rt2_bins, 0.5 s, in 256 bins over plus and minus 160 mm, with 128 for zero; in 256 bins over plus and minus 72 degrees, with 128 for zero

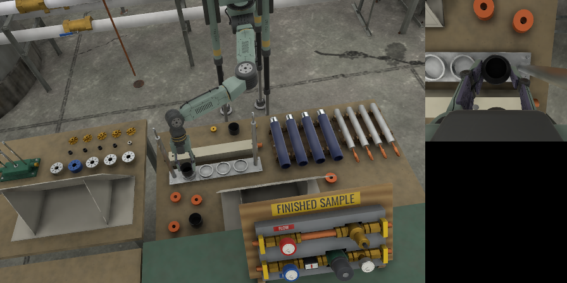R 826 -364 751, 35 0 -94, -1 -100 0, 53. Base. Camera 1672 -157 2007, -61 -5 -79, 10 99 -13

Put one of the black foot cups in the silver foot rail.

0 128 130 119 128 129 128 162 128 128 128
